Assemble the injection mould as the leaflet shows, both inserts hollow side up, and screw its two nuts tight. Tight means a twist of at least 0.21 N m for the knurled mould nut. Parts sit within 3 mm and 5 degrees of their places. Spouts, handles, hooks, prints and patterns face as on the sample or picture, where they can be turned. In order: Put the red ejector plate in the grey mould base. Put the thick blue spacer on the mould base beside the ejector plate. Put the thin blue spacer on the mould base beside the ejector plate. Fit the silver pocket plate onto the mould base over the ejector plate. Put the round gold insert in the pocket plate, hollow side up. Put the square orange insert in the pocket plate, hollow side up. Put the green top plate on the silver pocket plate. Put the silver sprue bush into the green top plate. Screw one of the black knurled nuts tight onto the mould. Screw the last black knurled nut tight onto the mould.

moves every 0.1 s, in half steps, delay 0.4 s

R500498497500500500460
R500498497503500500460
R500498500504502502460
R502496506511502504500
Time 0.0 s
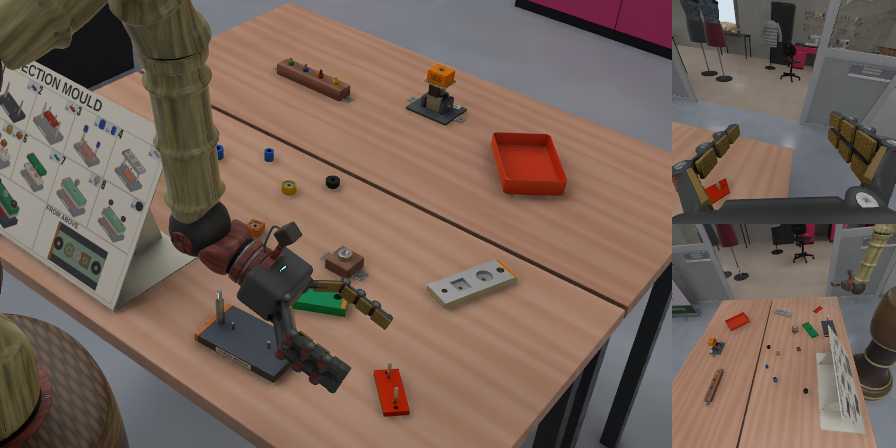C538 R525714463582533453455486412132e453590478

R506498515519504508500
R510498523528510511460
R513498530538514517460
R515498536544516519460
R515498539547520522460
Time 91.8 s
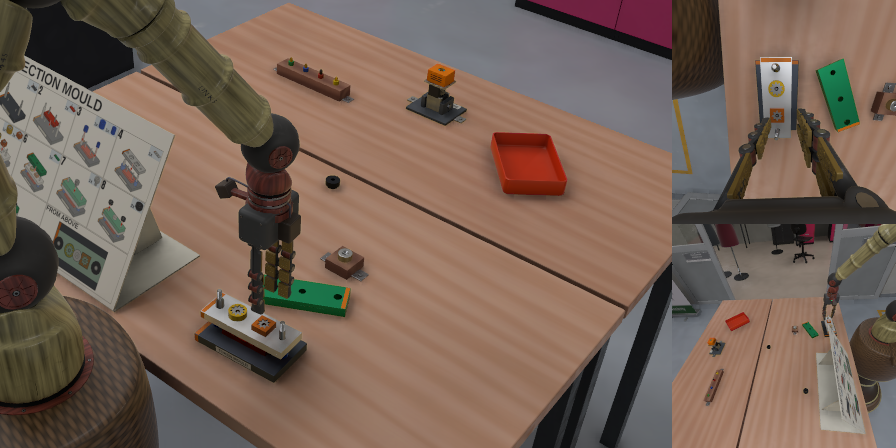C538 R490744526501600501550499587043e425600493

R523552560502478499500
R515544539503484500500
R510530523503490500500
R503514508
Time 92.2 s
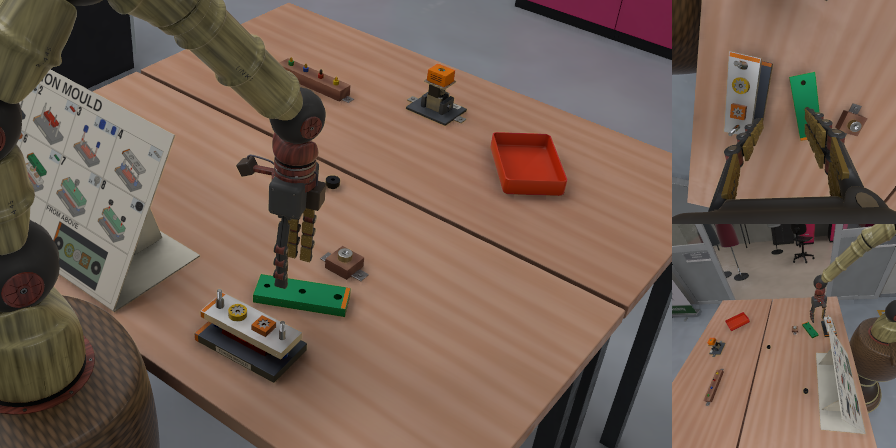C538 R497745543499600499532501595068e436604504

hold
hold
R500496497502500499500
hold
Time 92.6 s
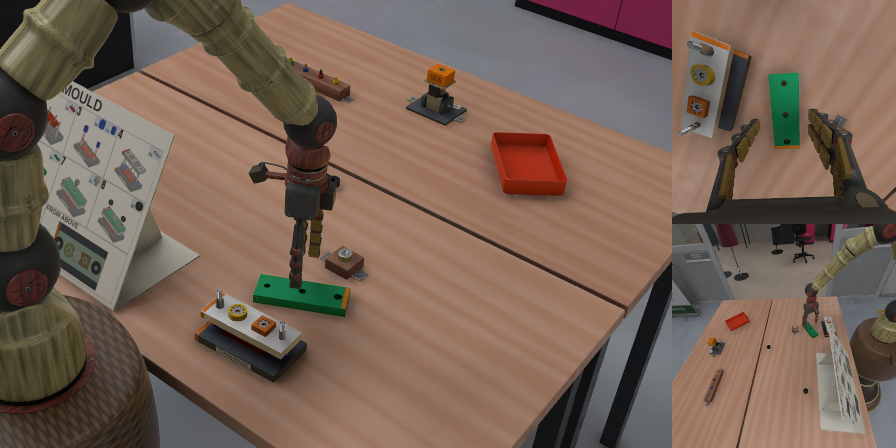C538 R502755556499600499518501598079e444610513

hold
hold
hold
R500506497
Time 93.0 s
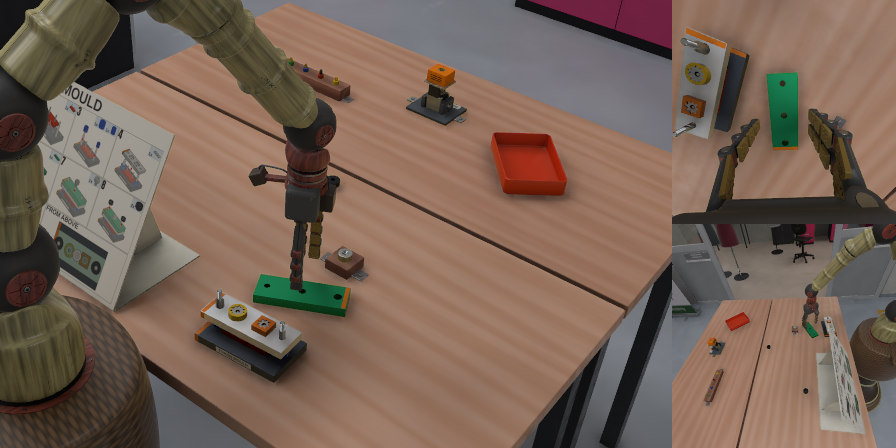C538 R502756556499600500517500598079e445611513

R500518497
R502536496
R502550496
R500550497
R499538498
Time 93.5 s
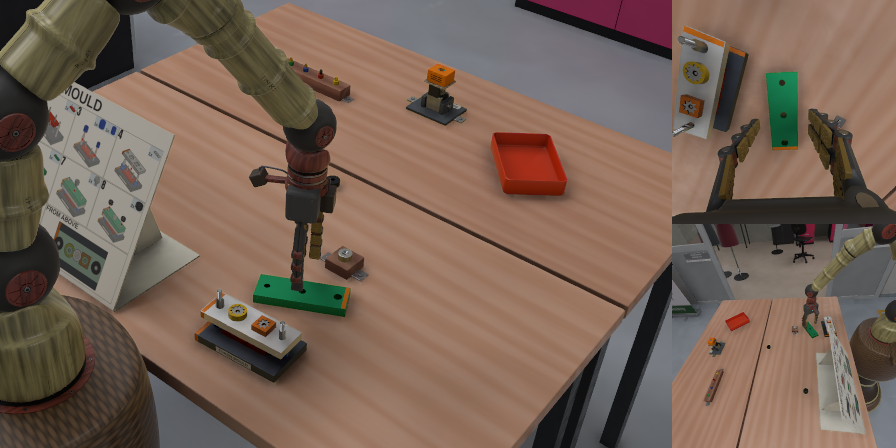C538 R502757556500600500517500598078e445611513

R499522498
R498512497
hold
hold
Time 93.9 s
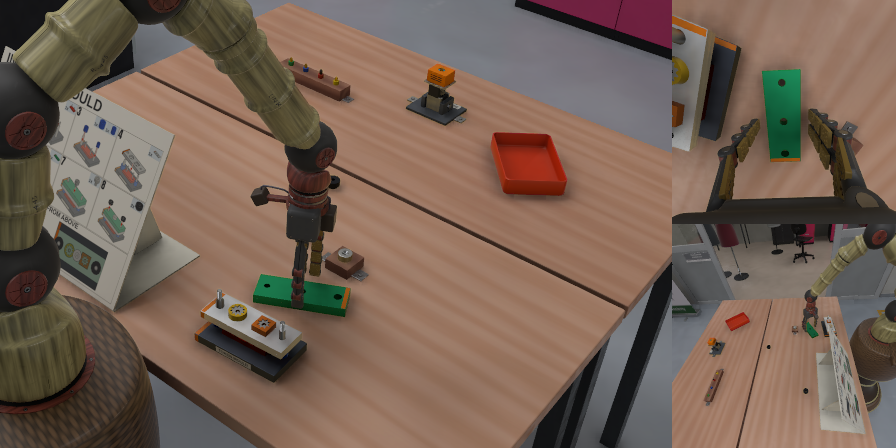C538 R503766556499600500517500598079e450615517

R500496497500500500460
R500496497500500500460
R500496497500500500460
hold
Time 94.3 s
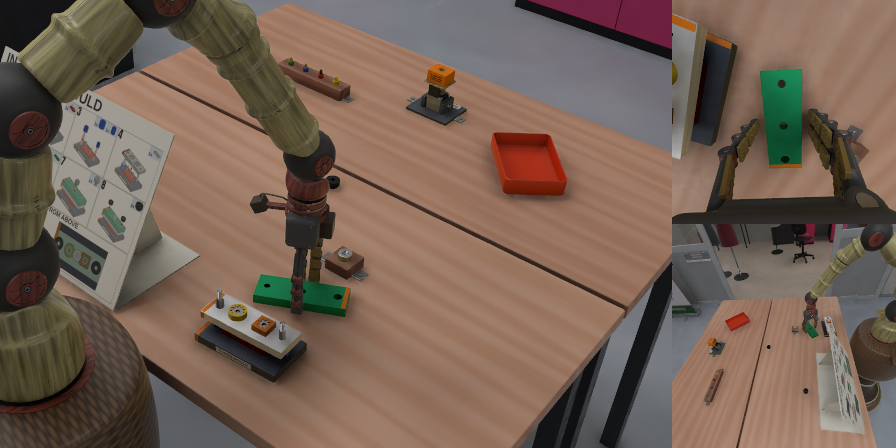C538 R503769556500600500517500598079e452617518

R499498498500500500460
R499498498500500500460
R499498498500500500460
R500498497500500500490
R500498497500500500490
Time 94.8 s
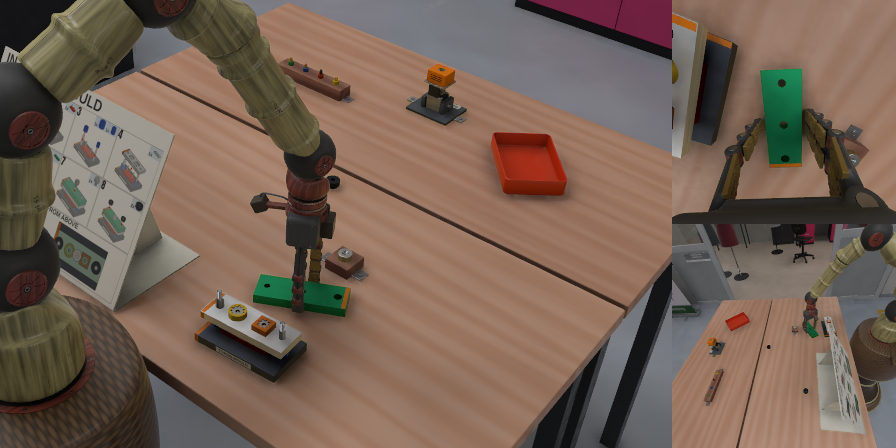C538 R503769556500600500517500598063e452617518

R500498497500500500490
hold
hold
hold
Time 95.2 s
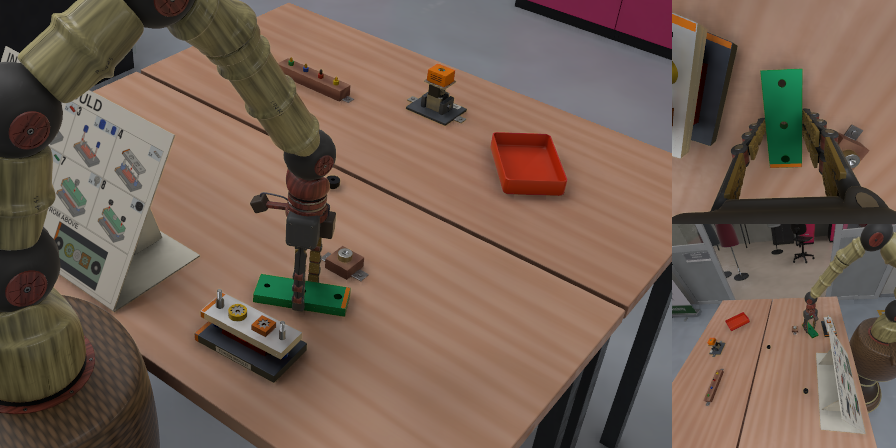C538 R503769556500600500517500598056e452617518

hold
R499492498
R499486498
R499470498502498499500
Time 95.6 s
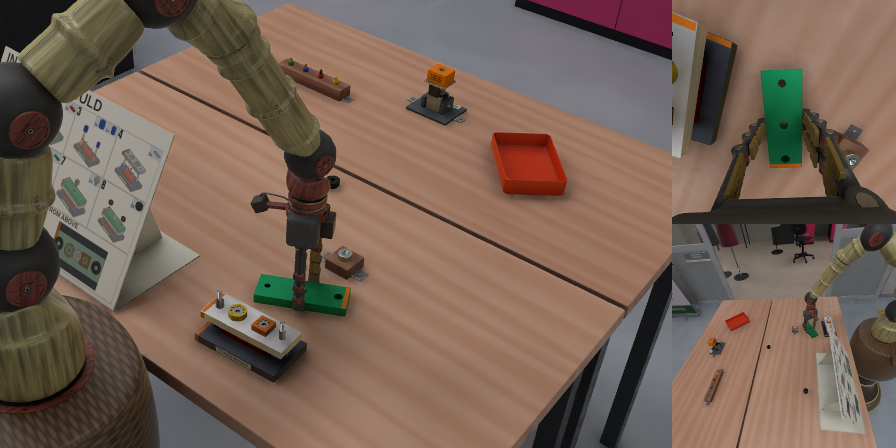C538 R503769556500600500517500598056e452617518

R498454494502494499500
R496432491500480500500
R492418486498464501500
R489408483500446500500
R487410477500432500500
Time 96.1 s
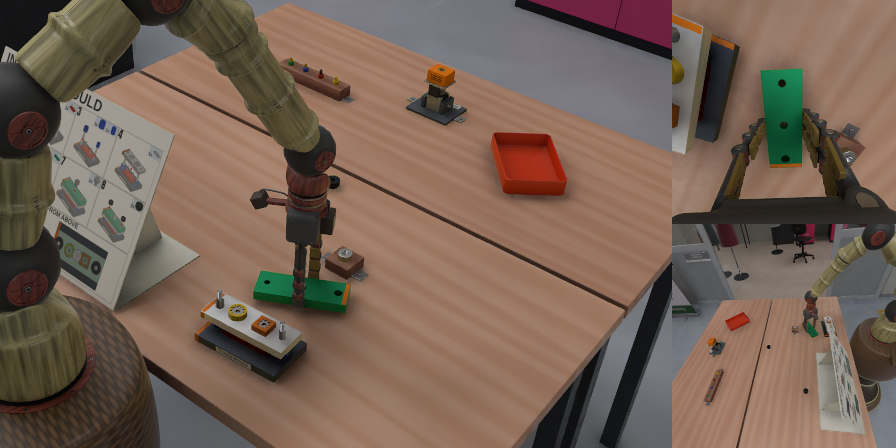C538 R503766556500600500516500599056e450616517

R485426474501422502500
R483450471500416503500
R483474471498412501500
R483488471500408500500
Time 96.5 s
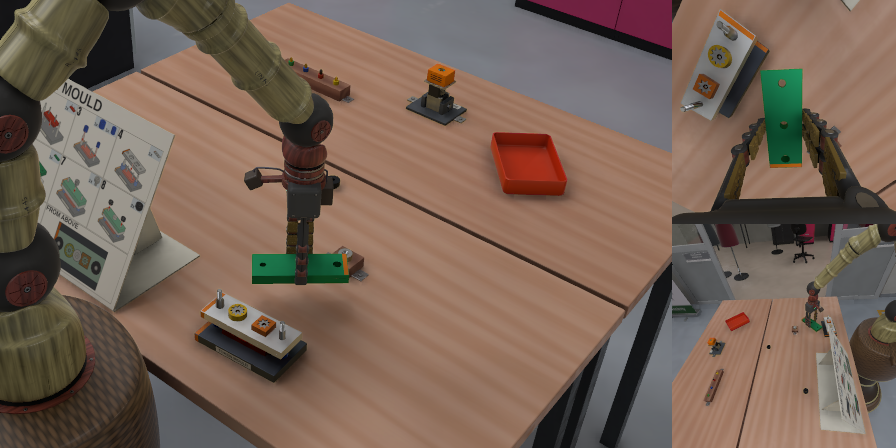C538 R501750553500600500487500599056e442608510

R480494470500408500500
R479494469500408500500
R481494469500408500500
R481496469500408503500
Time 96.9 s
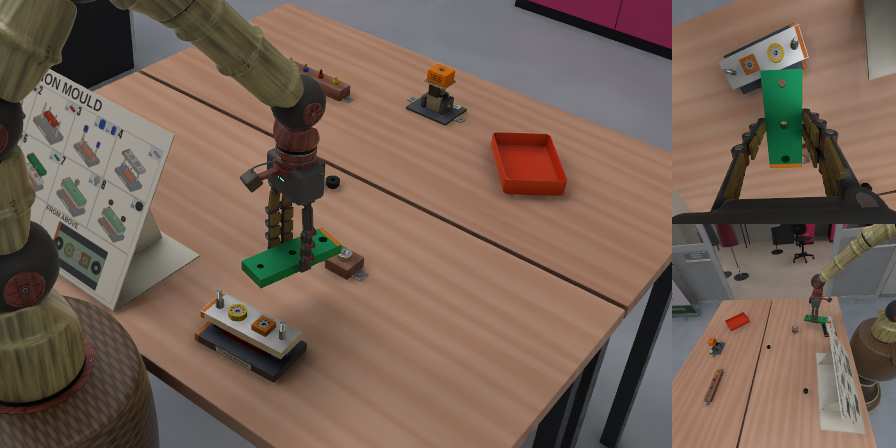C538 R497742548500600500433500574056e434603503

R481496469500408503500
R480494470500408500500
R480494470500408500500
R480496470500408500500
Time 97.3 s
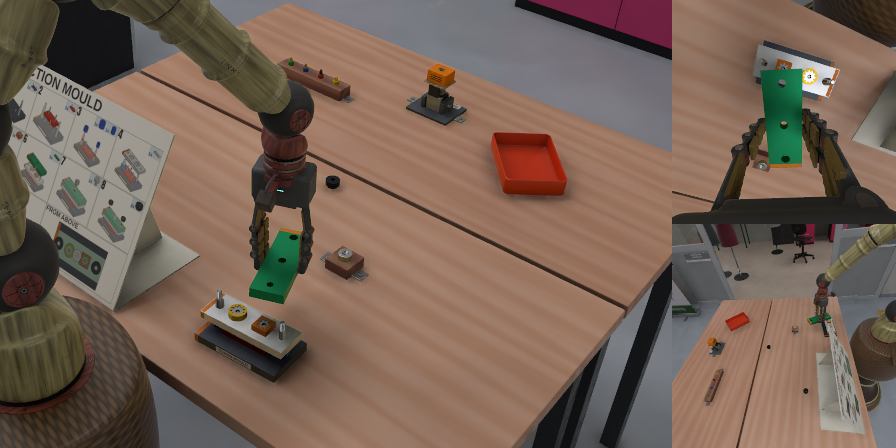C538 R494741543500600500403500526056e429602500

R481500472500416500500
R485504477500426500500
R488508481500446500500
R493510488500466500500
